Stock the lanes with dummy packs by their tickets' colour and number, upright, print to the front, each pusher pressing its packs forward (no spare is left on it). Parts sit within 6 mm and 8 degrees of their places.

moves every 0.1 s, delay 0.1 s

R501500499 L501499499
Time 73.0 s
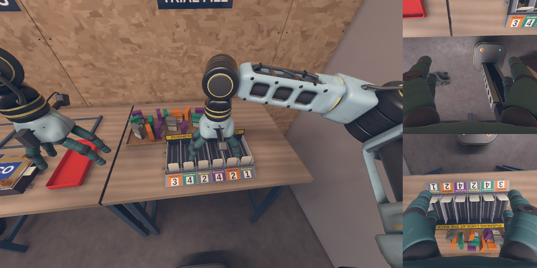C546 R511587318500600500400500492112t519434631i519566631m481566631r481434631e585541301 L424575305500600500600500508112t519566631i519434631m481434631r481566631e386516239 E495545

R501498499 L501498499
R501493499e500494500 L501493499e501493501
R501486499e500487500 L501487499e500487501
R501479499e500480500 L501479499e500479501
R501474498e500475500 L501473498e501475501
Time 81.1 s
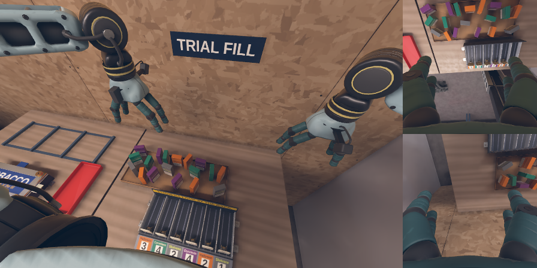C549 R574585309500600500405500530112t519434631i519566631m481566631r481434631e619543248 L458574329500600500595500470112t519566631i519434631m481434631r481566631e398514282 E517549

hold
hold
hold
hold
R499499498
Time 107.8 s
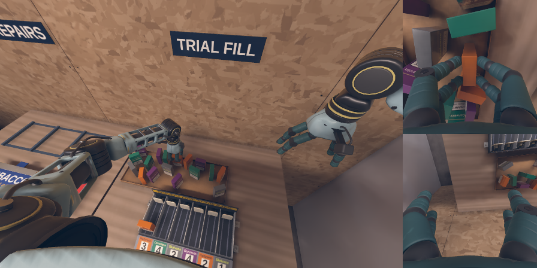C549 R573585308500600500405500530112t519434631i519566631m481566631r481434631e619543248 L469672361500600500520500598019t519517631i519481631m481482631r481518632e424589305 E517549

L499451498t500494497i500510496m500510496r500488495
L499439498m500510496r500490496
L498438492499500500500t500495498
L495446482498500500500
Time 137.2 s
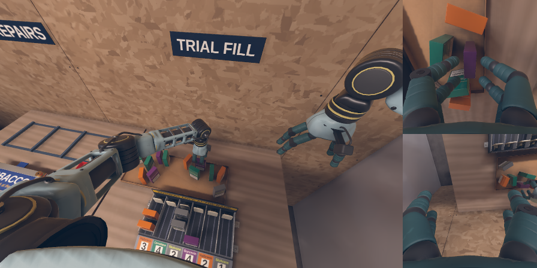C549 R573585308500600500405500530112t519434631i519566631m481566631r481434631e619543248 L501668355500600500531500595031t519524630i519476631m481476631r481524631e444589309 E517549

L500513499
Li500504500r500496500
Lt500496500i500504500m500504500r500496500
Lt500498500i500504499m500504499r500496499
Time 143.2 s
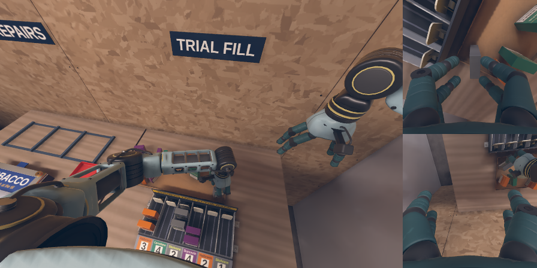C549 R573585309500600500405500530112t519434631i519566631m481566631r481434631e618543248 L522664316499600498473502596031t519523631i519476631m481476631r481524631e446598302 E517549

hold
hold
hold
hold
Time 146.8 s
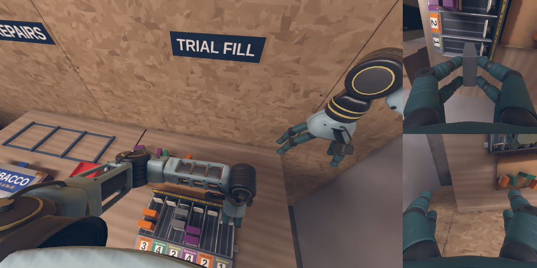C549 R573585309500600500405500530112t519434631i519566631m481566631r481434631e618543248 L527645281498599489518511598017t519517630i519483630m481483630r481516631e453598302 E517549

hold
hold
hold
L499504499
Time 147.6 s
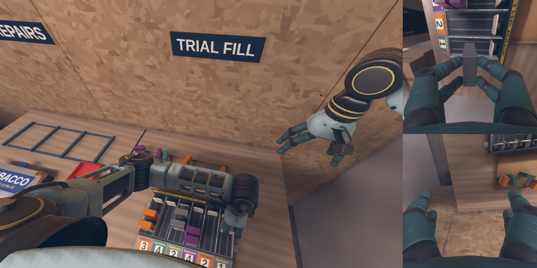C549 R573585309500600500405500530112t519434631i519566631m481566631r481434631e618543248 L527650278497599488521512597017t519517630i519483630m481483630r481516631e454599301 E517549

L499544499501500499500
L499541499
L499534499
L499524499
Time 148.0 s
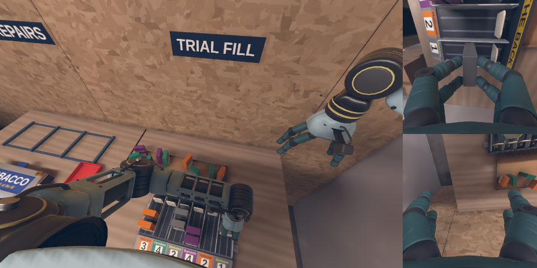C549 R573585309500600500405500530112t519434631i519566631m481566631r481434631e618543248 L527664278497599489522511597017t519517630i519483630m481483630r481516631e453602297 E517549

L499514499t500496499i500507498m500508498r500492497
L499506500t500499499i500502499m500503499r500497499
L499502501t500501500i500499500m500499500r500501500
Lt500503500i500497500m500497500r500503500
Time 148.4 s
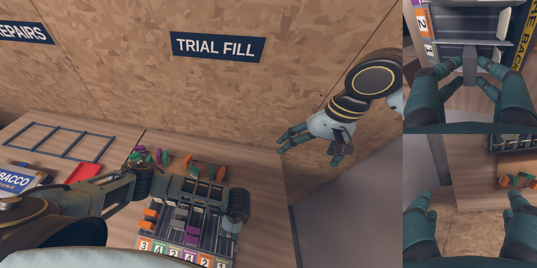C549 R573585309500600500405500530112t519434631i519566631m481566631r481434631e618543248 L527669278498599489522511597019t519517630i519483630m481482631r481517631e454604296 E517549

L499500500t500504500i500497500m500497500r500504500
L499497499t500503500
L499493499r500503500
L498487499t500501500i500498500m500498500
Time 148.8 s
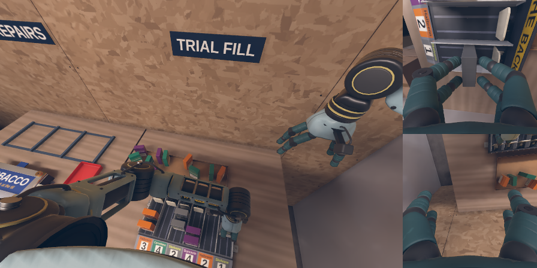C549 R573585309500600500405500530112t519434631i519566631m481566631r481434631e618543248 L527669278498599489522511597025t519521630i519480630m481479631r481520631e454604296 E517549

L496482501501498500500t500502500i500497500m500497500r500503500
L491481509501495501500
L486483520501490501500
L478489534501485501500t500501500
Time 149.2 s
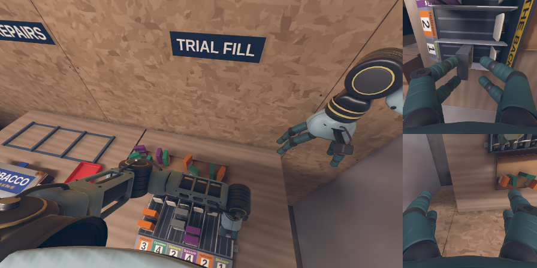C549 R573585309500600500405500530112t519434631i519566631m481566631r481434631e618543248 L525663281498600490517510598030t519523631i519477631m481477631r481523631e451602298 E517549

L473494546501480501500
L468498554502477501500
L467499558503476501500
L467500559503475501500
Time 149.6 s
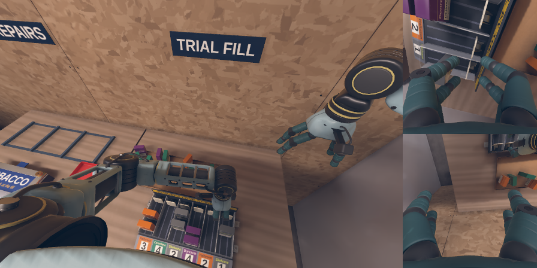C549 R573585309500600500405500530112t519434631i519566631m481566631r481434631e619543248 L516661298499600491492508599031t519523631i519477631m481476631r481524631e440599301 E517549

L467500559503475501500
L466500558503475501500
L466500558503475501500
L466500558503475501500
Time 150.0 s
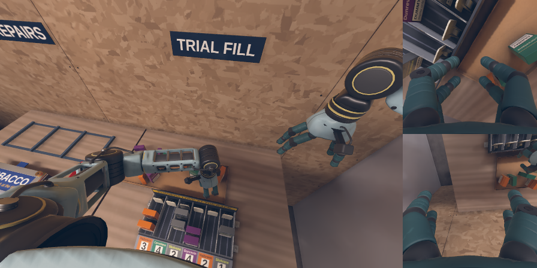C549 R573585309500600500405500530112t519434631i519566631m481566631r481434631e619543248 L505661318500600494463506593031t519523631i519477631m481476631r481524631e431596302 E517549

L467501559503475501500
L467500559503475501500
L467500558503475501500
L468501557503475501500
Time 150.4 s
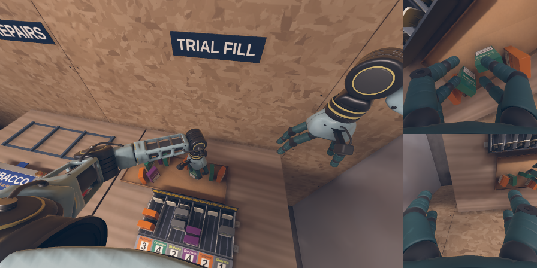C549 R573585309500600500405500530112t519434631i519566631m481566631r481434631e619543248 L496662336501600496440503580031t519523631i519477631m481476631r481524631e428593303 E517549

L470502555503476501500
L474506547502480501500
L479509537502484501500
L486512522502490501500
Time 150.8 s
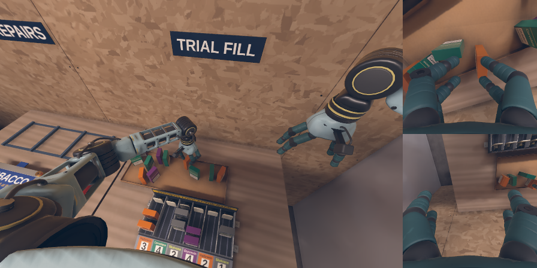C549 R573585308500600500405500530112t519434631i519566631m481566631r481434631e619543248 L486663354500600498421501562031t519523631i519477631m481476631r481524631e429591305 E517549

L493511511
L498507503
hold
hold
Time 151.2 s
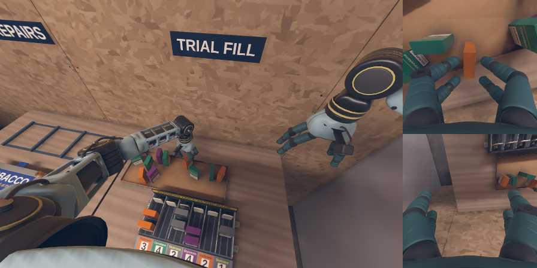C549 R573585308500600500405500530112t519434631i519566631m481566631r481434631e619543248 L483667359500600500417500556031t519523631i519477631m481476631r481524631e431591305 E517549

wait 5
L500499499
hold
hold
L501504499
L501510500
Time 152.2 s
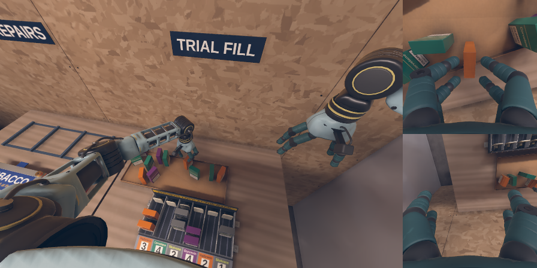C549 R573585308500600500405500530112t519434631i519566631m481566631r481434631e619543248 L483667359500600500417500556031t519523631i519477631m481476631r481524631e432591306 E517549

L501515500
L501517500t500496500i500504500m500504500r500495500
L500513499
Lm500504500
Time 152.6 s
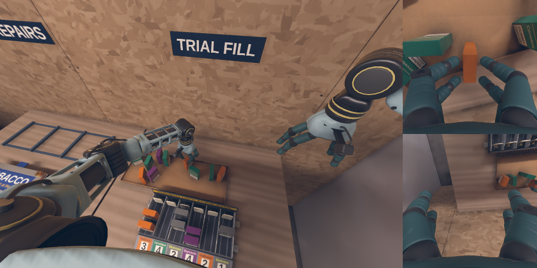C549 R573585308500600500405500530112t519434631i519566631m481566631r481434631e619543248 L484672359499600500417500556026t519521631i519479631m481479631r481521631e435593305 E517549

L499502499t500496500i500504500m500504500r500496500
Lt500499500m500503499r500496499
L499497499t500495499i500508498m500508498r500491498
L500492499t500501500i500501500m500501500r500499500
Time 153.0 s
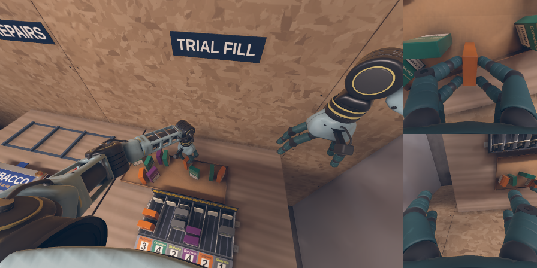C549 R573585308500600500405500530112t519434631i519566631m481566631r481434631e619543248 L484673359500600500417500557021t519518631i519482631m481482631r481518631e435593305 E517549

L500481499t500497500i500504499m500505499r500495499
L500470499t500494498i500509497m500510497r500490496
L500455498t500493498m500511496r500489496
L500445497500501499500i500509497
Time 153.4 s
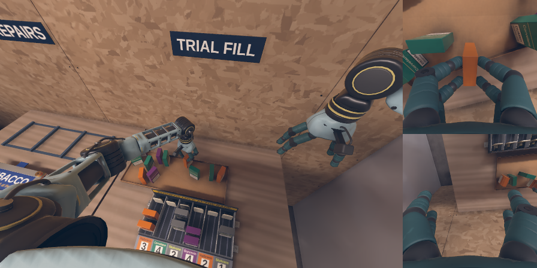C549 R573585308500600500405500530112t519434631i519566631m481566631r481434631e619543248 L484666359500600500417499556018t519517630i519483630m481483631r481516631e433592305 E517549

L501442492500503499500
L504448484499506500500i500509497
L508460472498511500500
L512473461497516500500
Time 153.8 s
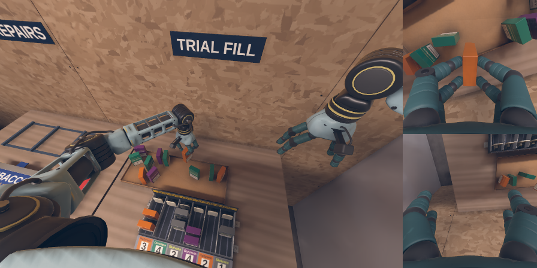C549 R573585308500600500405500530112t519434631i519566631m481566631r481434631e619543248 L485648356500600501420500560017t519517630i519483630m481483630r481516631e426587307 E517549

L516486450497521499500
L518495443497523499500
L519500439497525499500
L519501437496525499500
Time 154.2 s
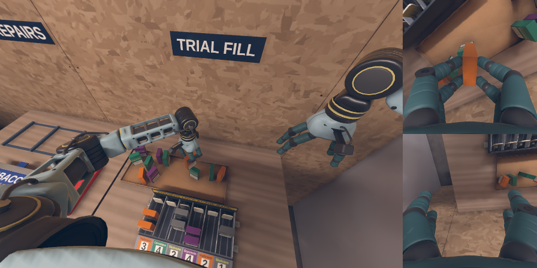C549 R573585308500600500405500530112t519434631i519566631m481566631r481434631e619543248 L490643340501600498436502577017t519517630i519483630m481483630r481516631e422586306 E517549

L520502437496526499500
L520502437496525499500
L520502437497525499500
L520501437497525499500
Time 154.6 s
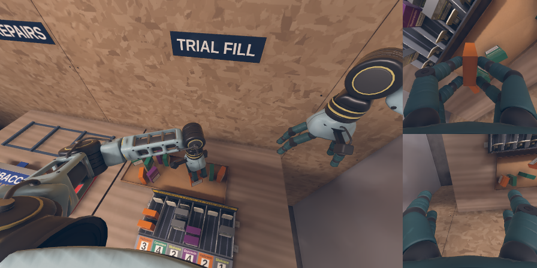C549 R573585309500600500405500530112t519434631i519566631m481566631r481434631e619543248 L497644319501600495461505592017t519517630i519483630m481483630r481516631e422589304 E517549

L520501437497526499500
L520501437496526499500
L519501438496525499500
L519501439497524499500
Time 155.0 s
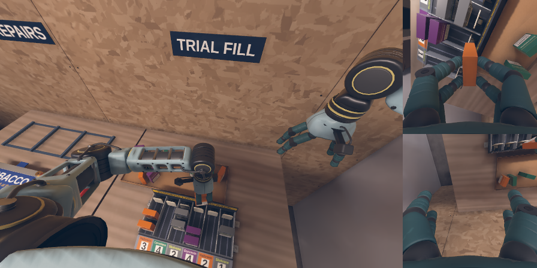C549 R573585309500600500405500530112t519434631i519566631m481566631r481434631e619543248 L503644298499600491490508599017t519517630i519483630m481483630r481516631e426593303 E517549

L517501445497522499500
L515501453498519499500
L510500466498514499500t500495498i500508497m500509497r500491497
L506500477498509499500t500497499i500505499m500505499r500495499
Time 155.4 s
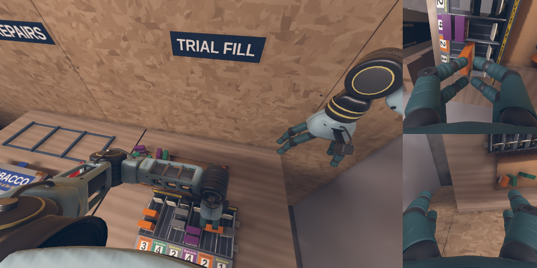C549 R573585309500600500405500530112t519434631i519566631m481566631r481434631e619543248 L509645281498599489515511598005t519512629i519490628m481491627r481508628e435597302 E517549

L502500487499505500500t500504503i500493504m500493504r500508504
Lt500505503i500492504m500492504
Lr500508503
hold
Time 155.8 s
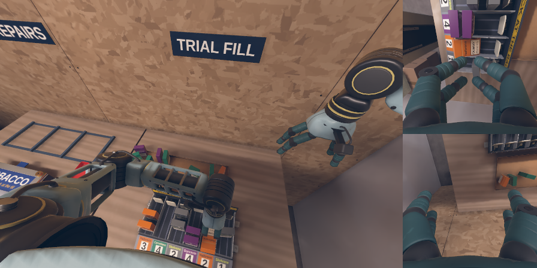C549 R573585309500600500405500530112t519434631i519566631m481566631r481434631e619543248 L510645276497599489521512597012t519515631i519487631m481487630r481513631e438598302 E517549

L499500499t500508500i500491500m500491500r500509500
L499502499499500500500t500520500i500480500m500480500r500520500
L499505498498500500500t500530500i500469500m500469500r500531500
L499509498495500501500t500536500i500463500m500463500r500537500
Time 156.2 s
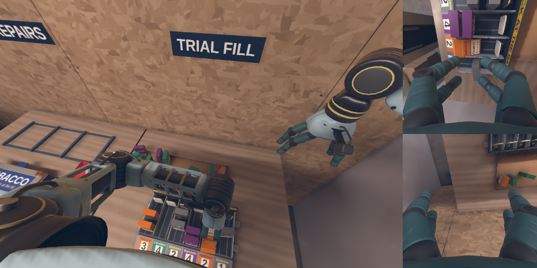C549 R573585309500600500405500530112t519434631i519566631m481566631r481434631e619543248 L510645276497599488521512597038t519528631i519474631m481474631r481526632e438598301 E517549

L498514497493500501500
L498518496491500502500i500483499m500483499r500517499
L498521496490500502500
L498522495489500502500
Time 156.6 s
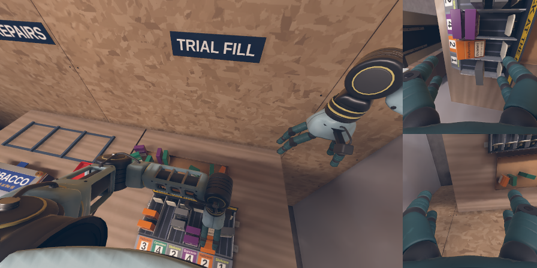C549 R573585309500600500405500530112t519434631i519566631m481566631r481434631e619543248 L510650275495598480521521596099t519558631i519443632m481443631r481557632e438599300 E517549

L498522496489500502500
L498522496489500502500
L498522496489500502500
L499520496490499502500
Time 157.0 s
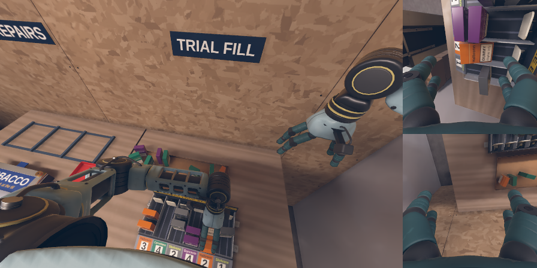C549 R573585309500600500405500530112t519434631i519566631m481566631r481434631e619543248 L510658274492594467520534592101t519559631i519441631m481441631r481559631e438601298 E517549

L499517496492499501500
L499512497494500501500
L499508497
hold
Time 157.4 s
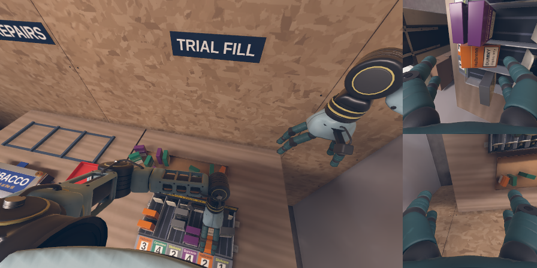C549 R573585309500600500405500530112t519434631i519566631m481566631r481434631e619543248 L510664272491590458519543588101t519559631i519441631m481441631r481559631e439603297 E517549

hold
L499500500
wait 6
L498500499
hold
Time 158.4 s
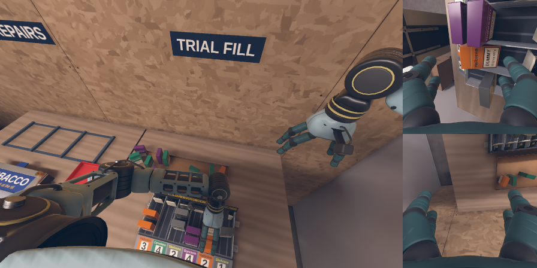C549 R573585309500600500405500530112t519434631i519566631m481566631r481434631e619543248 L509664272490590458520544588101t519559631i519441631m481441631r481559631e439603296 E517549

hold
hold
L499502499
L499505499
L499511499
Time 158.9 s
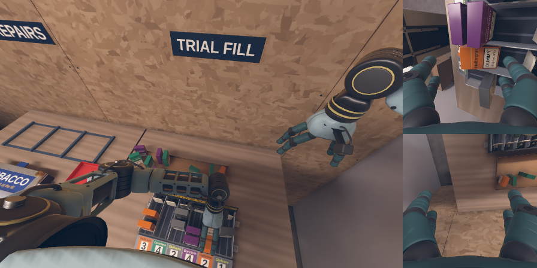C549 R573585309500600500405500530112t519434631i519566631m481566631r481434631e619543248 L509665272490590458520544588101t519559631i519441631m481441631r481559631e439603296 E517549

L499516499
L499521498
L499523497
L499523496
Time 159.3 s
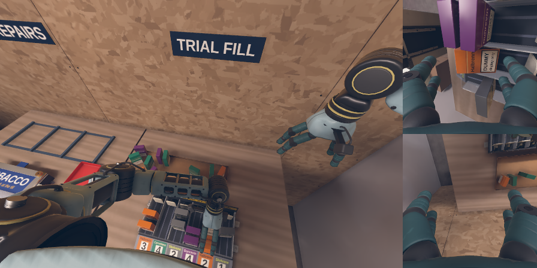C549 R573585309500600500405500530112t519434631i519566631m481566631r481434631e619543248 L509670272490590457520544588101t519559631i519441631m481441631r481559631e440604295 E517549

L499520496
L498515494
L497510491
L496506488
